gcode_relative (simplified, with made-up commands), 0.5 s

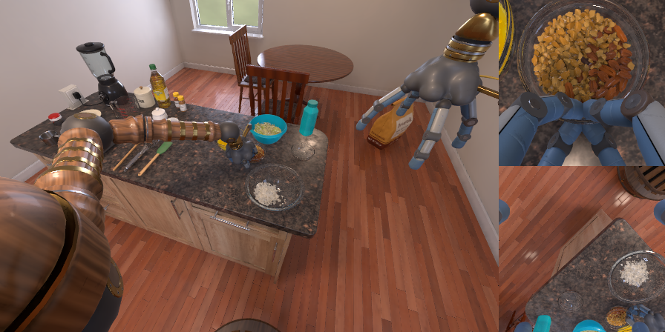R 644 -213 1360, 0 0 -100, 0 100 0, 195, tips 0 -110 179, 109 0 179, 0 109 179, -109 0 179. L 801 281 957, 43 -8 -90, 51 -80 31, 4, tips 0 13 175, 11 2 174, -1 -11 175, -12 -1 174. Camera 114 27 1685, 65 23 -73, 33 -95 0

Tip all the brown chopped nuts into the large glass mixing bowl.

T2 G91 G1 X-0.6 Y-0.2 Z-0.6 A0.0 B0.0 C0.0 S0.0
T2 M100 (thumb) 0.0 -2.3 -2.0
T2 M100 (index) -3.2 0.0 -3.0
T2 M100 (middle) 0.0 3.2 -3.1
T2 M100 (ring) 3.2 0.0 -3.1
